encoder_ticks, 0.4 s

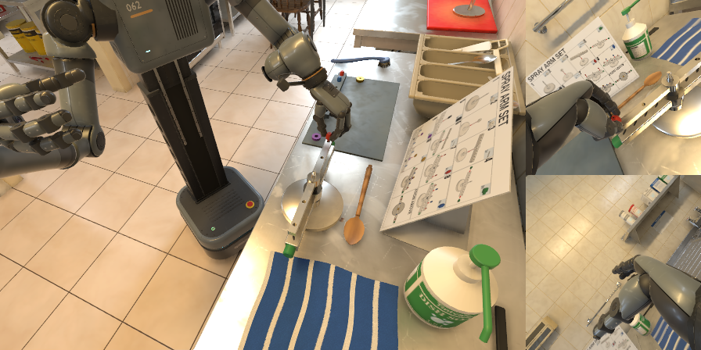R joints 15 23 32 107 -88 58 -143, 547 -280 1349, 30 95 11, 93 -32 18, 96, tips 17 -13 122, 29 106 123, 6 107 125, -18 107 121. L joints 20 36 -30 117 11 -91 64, 575 197 1010, 4 -6 -100, -93 -37 -2, 9, tips 18 -34 124, 25 -60 125, 6 -58 123, -14 -43 56. Torso joints 746. Base. Camera 955 -247 1529, -56 33 -76, 59 80 -9
2219,2308,2407,3268,1048,2710,420,96,17,-13,122,29,106,123,6,107,125,-18,107,121,2279,2456,1710,3375,2170,1015,2779,9,18,-34,124,25,-60,125,6,-58,123,-14,-43,56,746,0,0,2048

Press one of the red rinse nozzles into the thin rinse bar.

2219,2308,2407,3268,1048,2710,420,96,17,-13,122,29,106,124,6,107,125,-18,107,121,2252,2457,1708,3375,2152,1054,2790,0,20,-43,121,24,-51,122,6,-57,122,-13,-42,56,746,0,0,2048
